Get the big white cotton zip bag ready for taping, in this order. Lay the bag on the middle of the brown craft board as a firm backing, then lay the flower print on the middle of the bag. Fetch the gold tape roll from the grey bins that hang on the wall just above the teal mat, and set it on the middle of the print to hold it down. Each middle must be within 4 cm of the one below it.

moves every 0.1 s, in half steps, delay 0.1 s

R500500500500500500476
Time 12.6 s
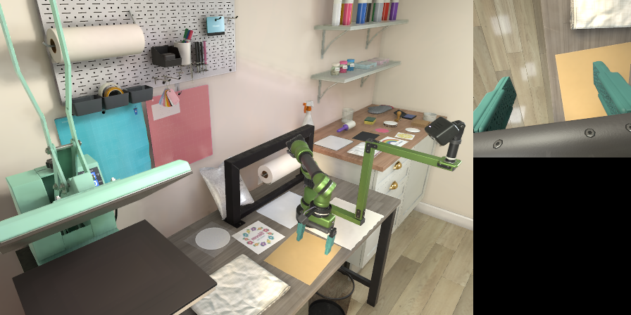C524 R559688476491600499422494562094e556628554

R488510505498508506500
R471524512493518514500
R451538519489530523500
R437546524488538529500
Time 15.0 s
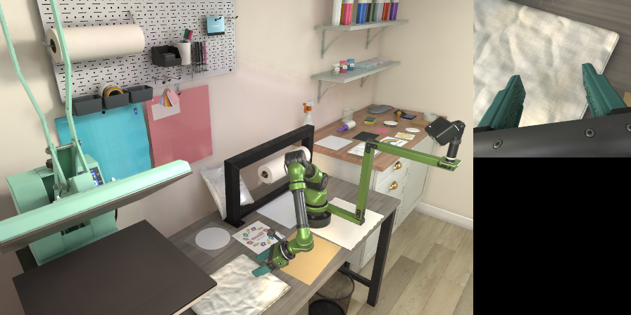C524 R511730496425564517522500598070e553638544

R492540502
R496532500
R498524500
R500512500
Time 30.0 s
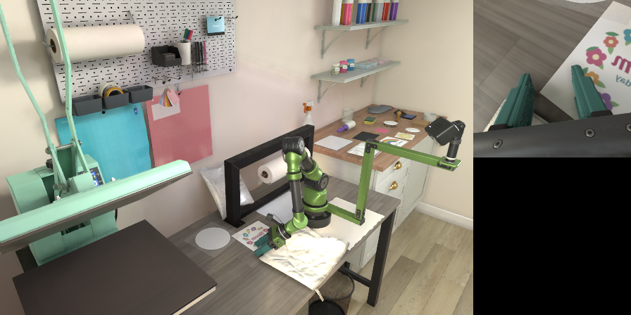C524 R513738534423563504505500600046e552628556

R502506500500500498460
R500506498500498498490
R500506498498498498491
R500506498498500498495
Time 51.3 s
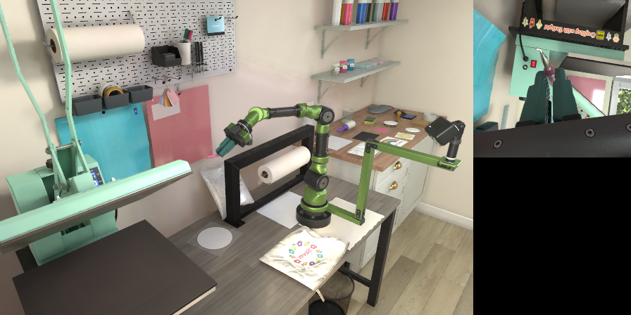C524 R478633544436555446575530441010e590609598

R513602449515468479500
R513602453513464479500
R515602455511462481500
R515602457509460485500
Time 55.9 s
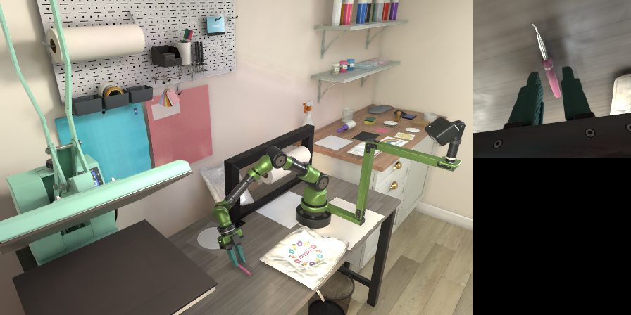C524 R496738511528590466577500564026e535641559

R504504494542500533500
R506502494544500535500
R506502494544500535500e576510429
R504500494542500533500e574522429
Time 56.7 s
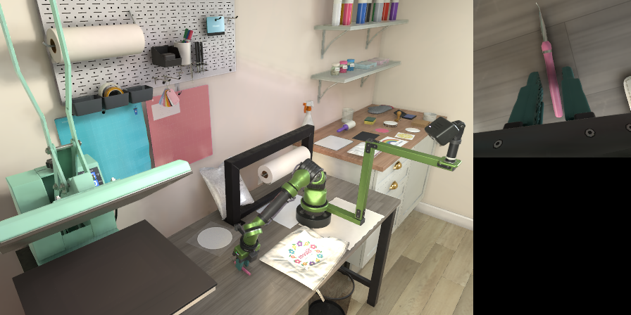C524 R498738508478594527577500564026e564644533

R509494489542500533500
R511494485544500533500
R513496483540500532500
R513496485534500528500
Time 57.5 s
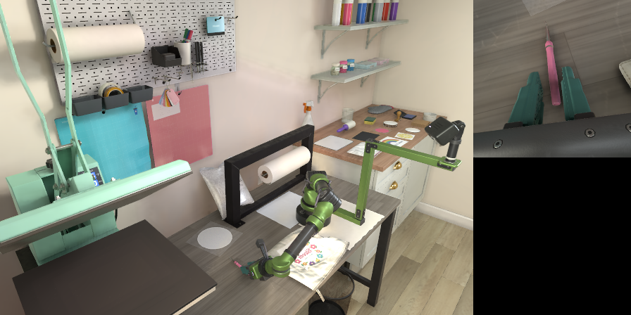C524 R502736504449559562577500564026e581669518

hold
hold
R500504500506500506500
R502510498515500511500
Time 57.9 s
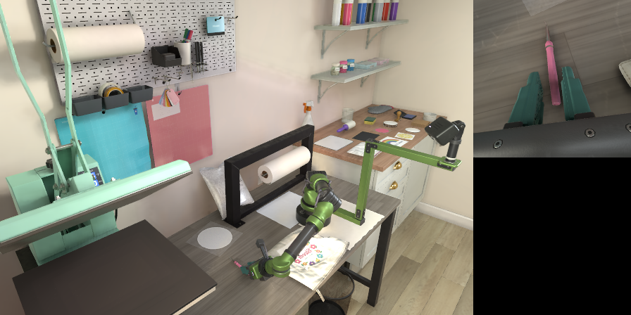C524 R502736504448558563577500564026e581669518

R502510498517500513500
R502510498515500511500
R502506498508500507500
R500502500
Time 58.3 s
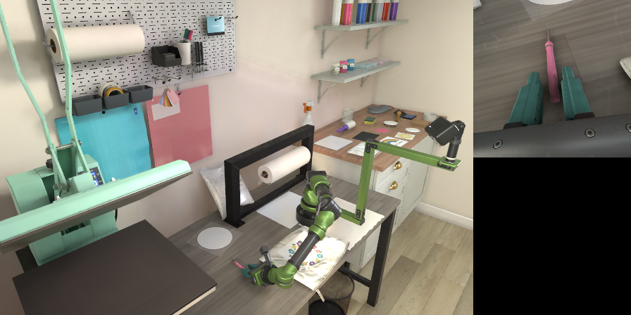C524 R502738503444546568577500564026e582678516

hold
R500500500500500500500
hold
R500500500500500500474
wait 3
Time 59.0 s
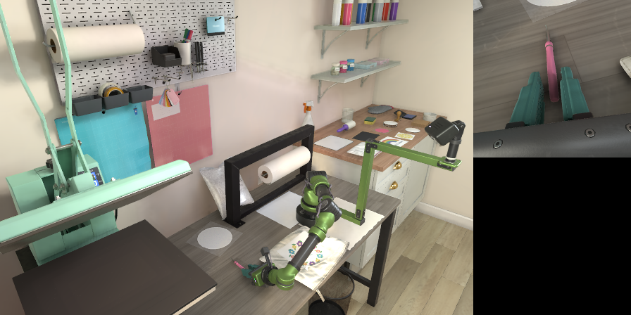C524 R502738503443546569577500564016e582679516

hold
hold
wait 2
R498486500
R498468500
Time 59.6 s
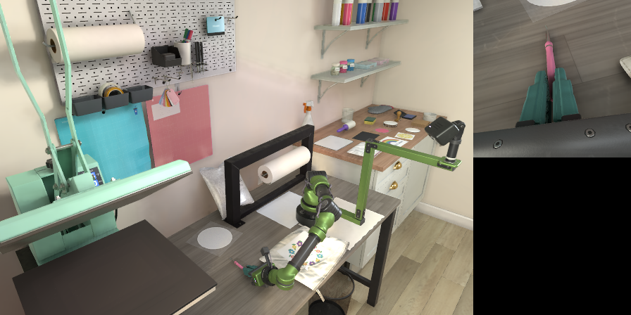C524 R502738503443546569577500564010e582679516

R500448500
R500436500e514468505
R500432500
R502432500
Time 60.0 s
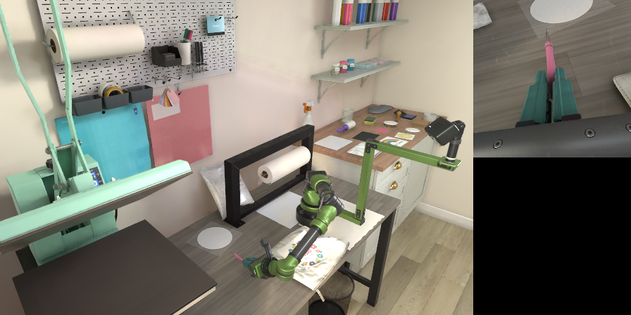C524 R502726503443546568577500564010e583673517

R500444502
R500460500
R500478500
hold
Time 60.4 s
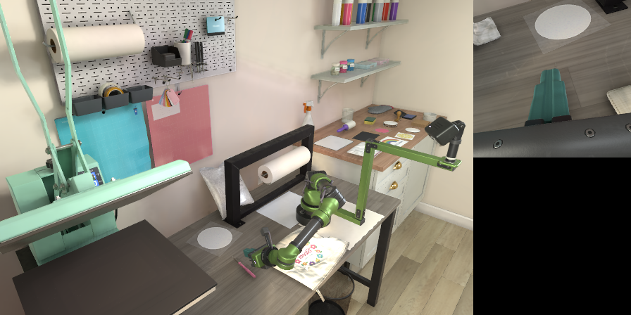C524 R502716503443546569577500564000e585667518

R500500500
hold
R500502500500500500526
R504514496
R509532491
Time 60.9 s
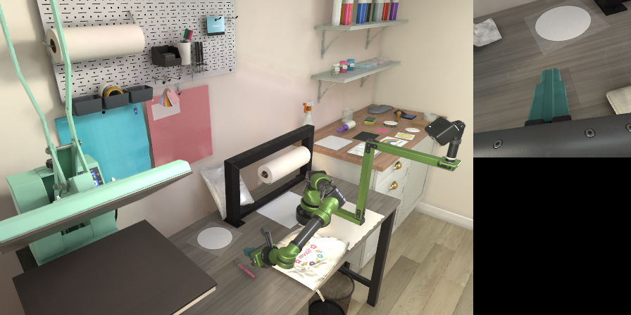C524 R502715503443546569577500564000e585666518

R513550487
R515560483
R511560485
R507556492
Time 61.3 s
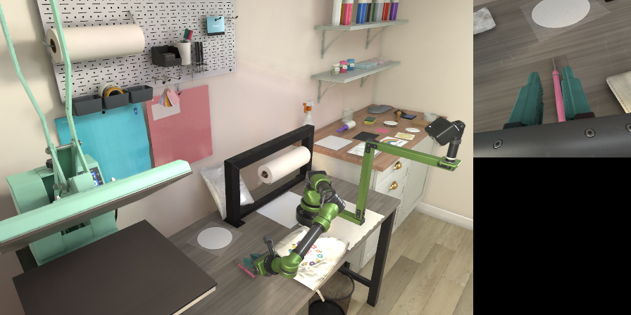C524 R505725500443546569577500564026e584672517

R504546496
R502536498
R502522498
R500510500
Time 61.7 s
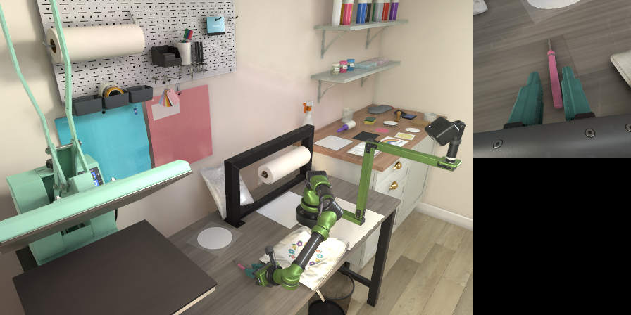C524 R506735499443545569577500564026e583679516

R500502500
hold
hold
R500502500
R500508502
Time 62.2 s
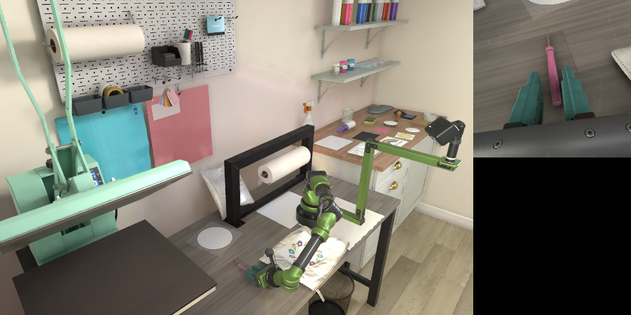C524 R506736499443546569577500564026e583680516

R500512502
R498510502
R498506502
hold
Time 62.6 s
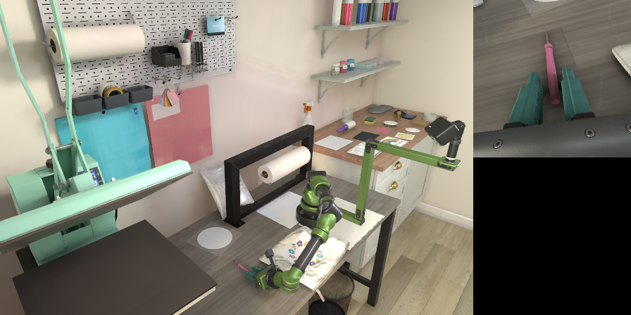C524 R506738500443546569577500564026e582680516

hold
R500504502500500500474
hold
hold
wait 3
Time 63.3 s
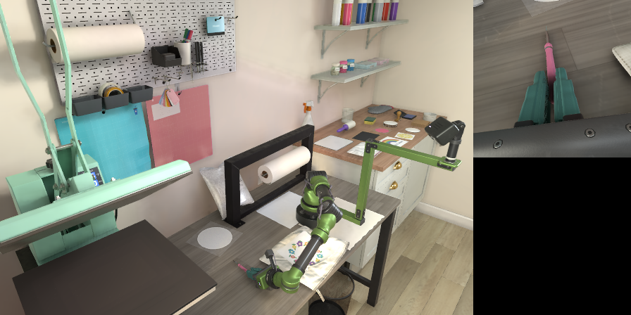C524 R506738500443545569577500564011e583680516

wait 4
R500492500
R500480502
R498472500
R500474500
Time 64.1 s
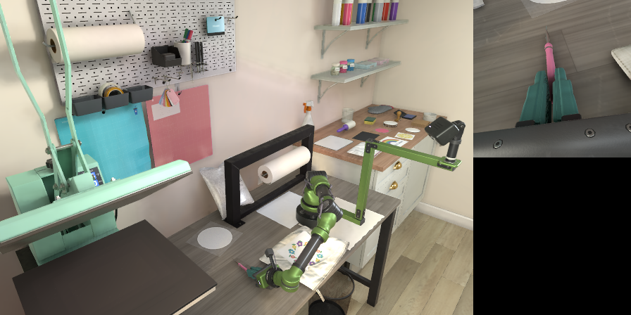C524 R506736500443546569577500564010e583679516

R500484500
R500492500
hold
hold
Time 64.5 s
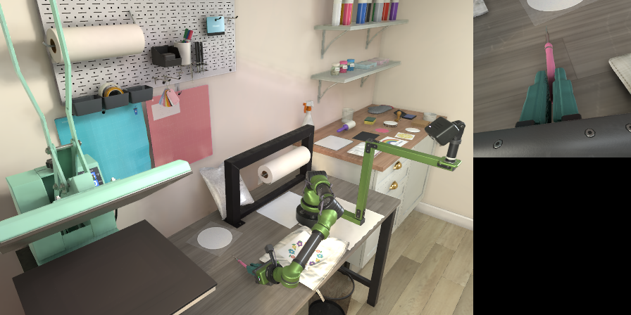C524 R506732500443546569577500564010e583677516

R500482500
R500462500
R498436500
R492420500496498502500e515456509
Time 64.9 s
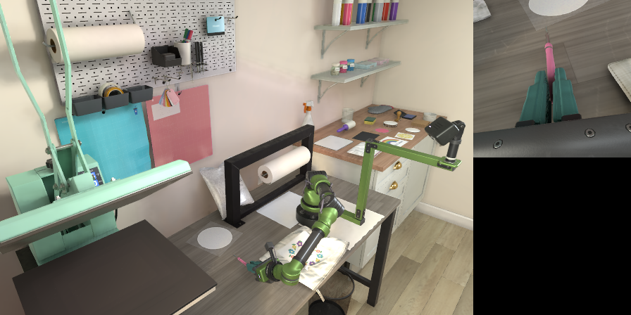C524 R506729500443546568577500564010e584674517

R480410501487496509500
R470408504477494513500
R458408505467490518500
R448408505459488523500
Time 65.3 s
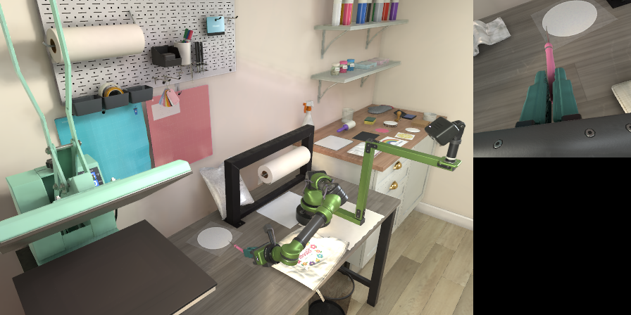C524 R502710500439549562575510565010e587662520

R444408505457486525500
R444406505457486525500
R446404503457486525500
R446404503457486523500e509444542
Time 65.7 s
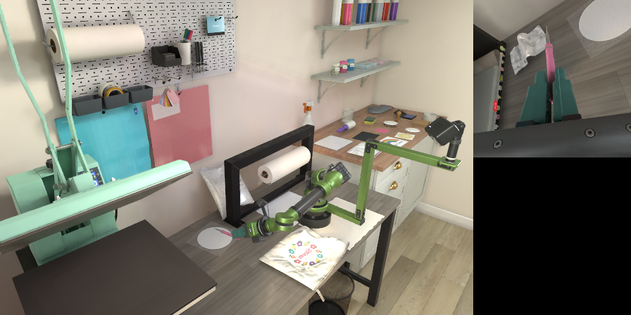C524 R490691501425554540564542564010e590644529

R446404505457486523500
R446402509457486525500
R449402513457488525500
R451404515457488525500
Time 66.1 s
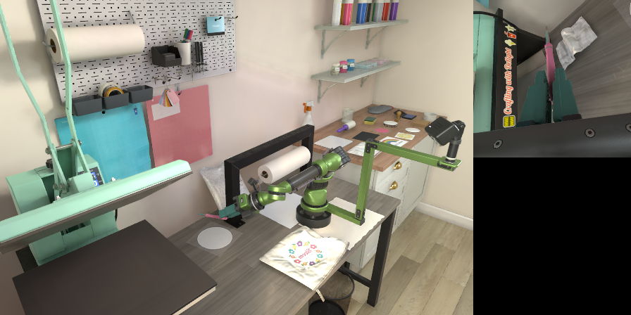C524 R479670502414549515549571551010e591632538

R455404517459486525500
R457402521459486525500
R457402525459486523500
R460404527459486523500
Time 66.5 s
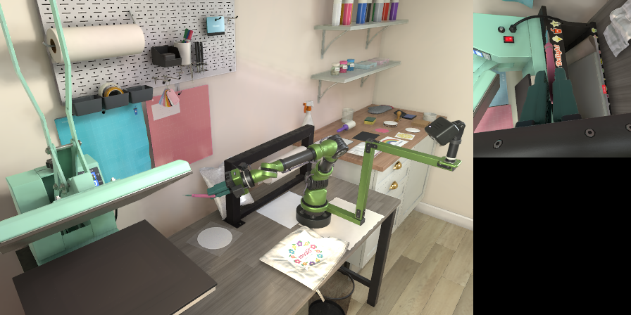C524 R469649506407535493531590529010e591625547

R462404530459488523500
R466404532459488523500
R468404534459488525500
R468406536461488522500
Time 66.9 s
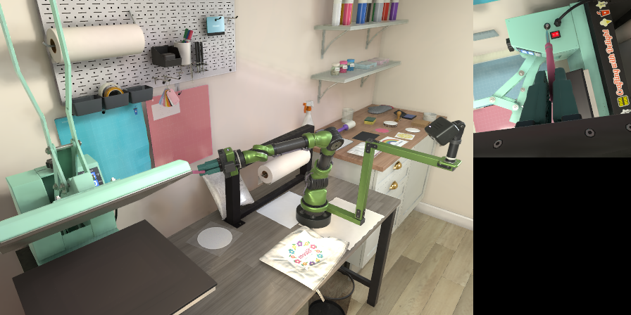C524 R461629512404515476515599502010e588620554

R470406540463488522500
R473406544463488522500
R475408544461488522500
R473408544461488520500
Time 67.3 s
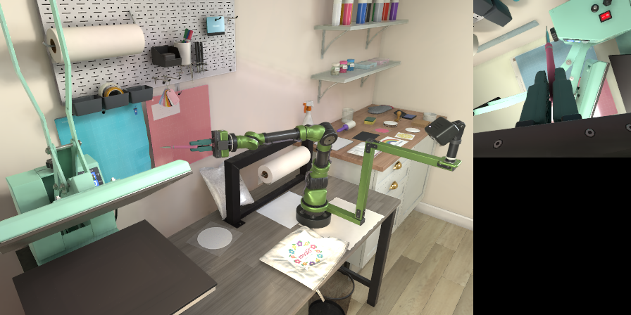C524 R454609521406492467501597475010e583617560

R475408546461488520500
R475410548463488522500
R473412546463488522500
R469418542463490518500
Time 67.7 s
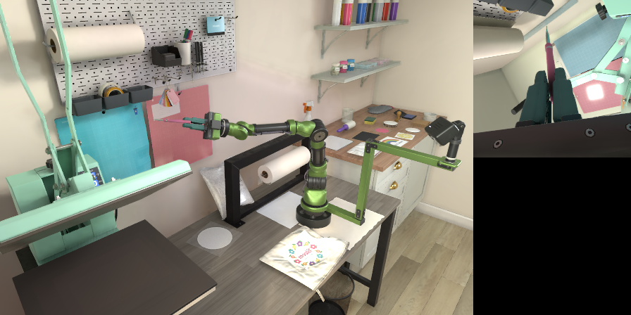C524 R448589530412468464490585448010e575616565

R460432535467492514500
R450450527473496510500
R443472518478498505500
R442488510482500501500
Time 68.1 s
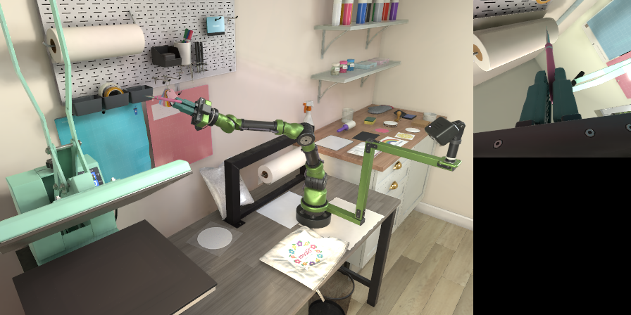C524 R440574538419451469486568428010e562620564

R448494503486500501500
R458496503490502499500
R476500501494502498500
R492500500498500500500
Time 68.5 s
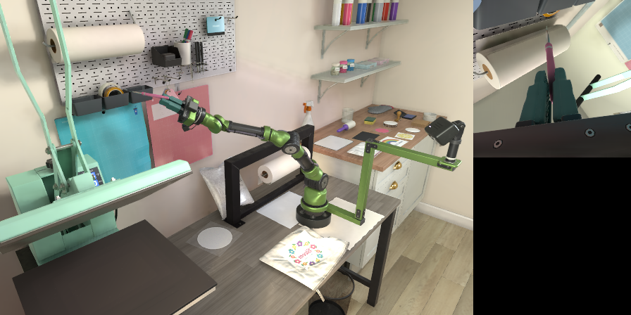C524 R429572539419448475486560421010e549628561

hold
hold
R488500499498498500500
R478500497496498500500
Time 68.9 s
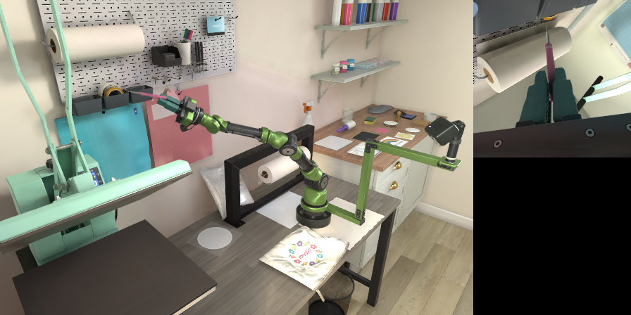C524 R428572539419447475486559421010e547628561

R472502498496498500500
R472502498496496500500
R474500500
R478500503500500500500
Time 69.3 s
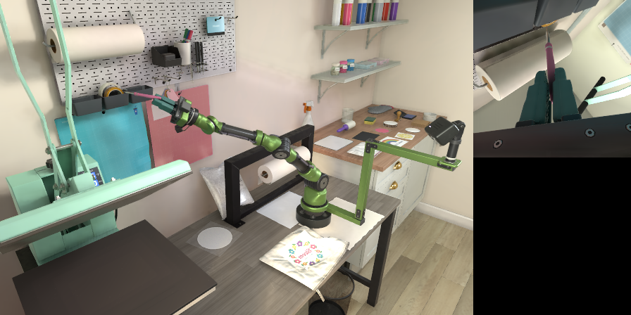C524 R422572538419447475487557419010e539633563

R482500507502502500500
R489498513504504502500
R493496514
R495498514504502502500
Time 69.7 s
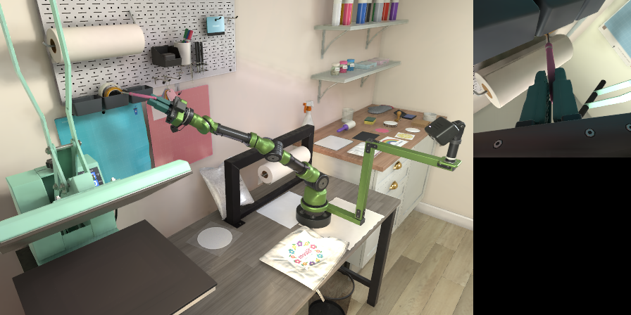C524 R418572540419446475486558419010e533638567

R497500508
hold
hold
hold
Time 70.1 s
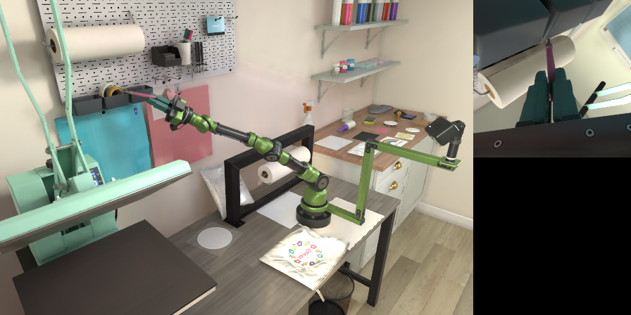C524 R418572542419446475485559421010e532638568

R498496504506508508500
R499492510515516513500
R501488514513516515500
R503484516507512514500
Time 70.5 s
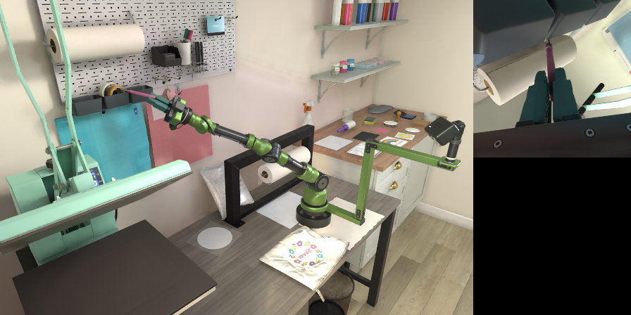C524 R417571542421444477478562425010e530640568

R507484516501508512500
R509484513497504508500
R511482509494500506500
R512482507492496502500
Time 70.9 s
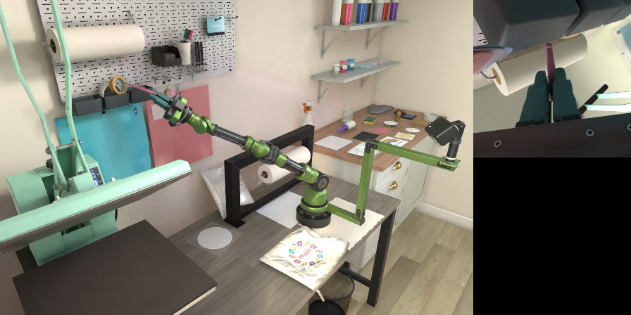C524 R418568545424438481468561427010e529642569

R514482507490496503500
R514482505490496503500
R512484505492496500500
R512484503492494500500
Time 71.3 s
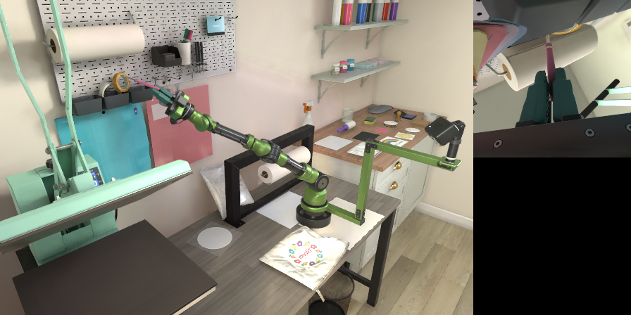C524 R421564547426435483469556423010e530640568

R508490501
hold
R500500500
hold
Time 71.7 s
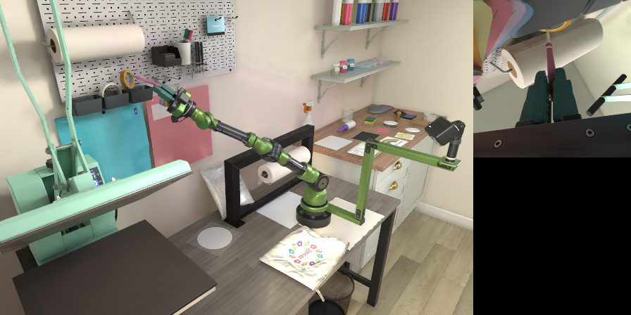C524 R423562547426434483471553420010e531639568

hold
hold
hold
hold
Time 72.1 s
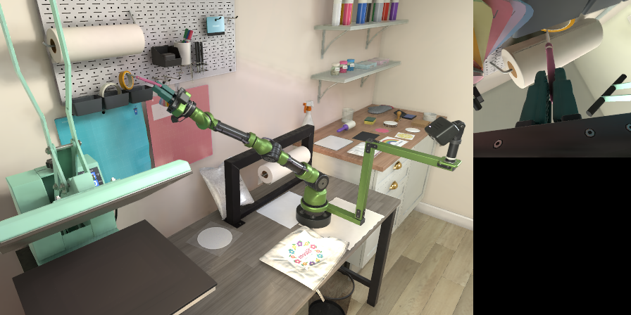C524 R423562548426434483471553420010e531639568

hold
hold
hold
hold
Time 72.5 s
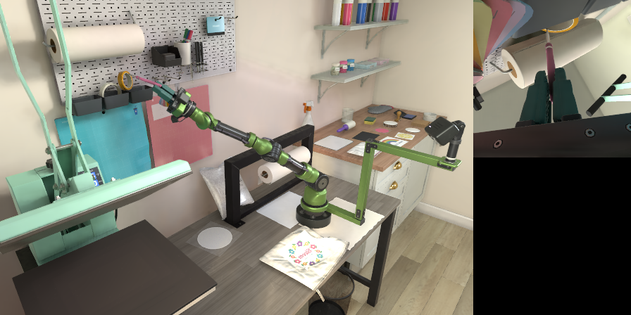C524 R423562548426434483471553420010e531639568

hold
hold
hold
hold
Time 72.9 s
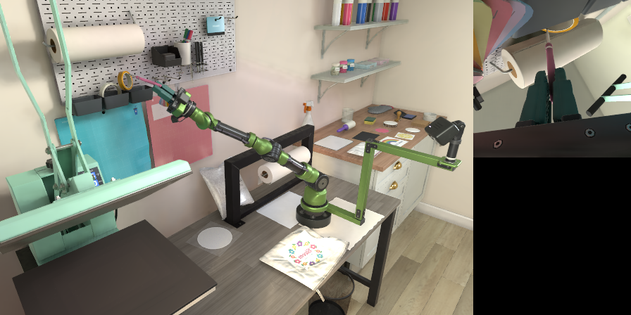C524 R423562548426434483471553420010e531639568

hold
hold
hold
hold
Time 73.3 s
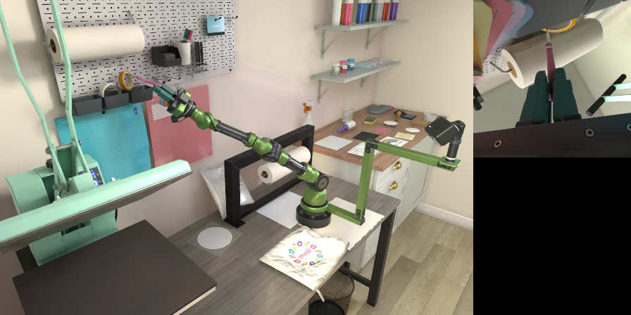C524 R423562548426434483471553420010e531639568

hold
hold
hold
hold
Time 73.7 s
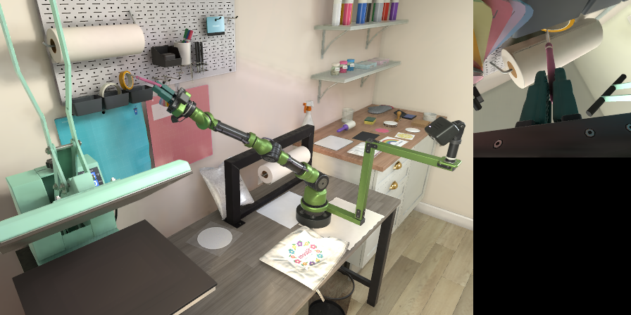C524 R423562548426434483471553420010e531639568

hold
R508498494
R515498485500502500500
R523496479498504500500
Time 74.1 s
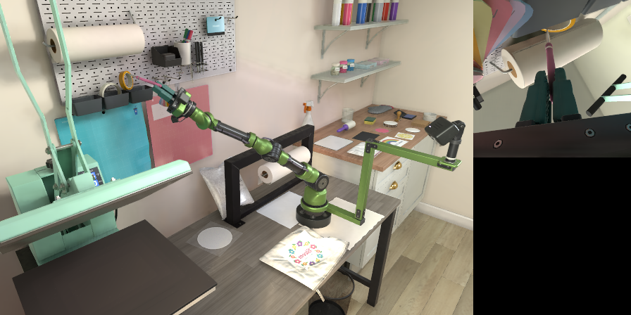C524 R423562547427434483471553420010e532639567

R524496474
R526496472500504500500
R526496472
R528496472500504502500
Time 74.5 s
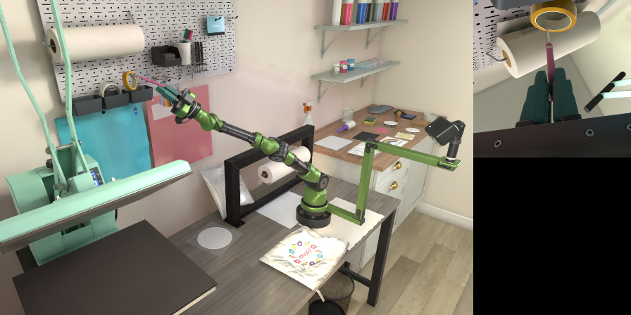C524 R428561542426434485469552421010e539636561

R526500472500504500500
R522510475500506500500
R519520477502508500500
R511532483502508498500e526508462
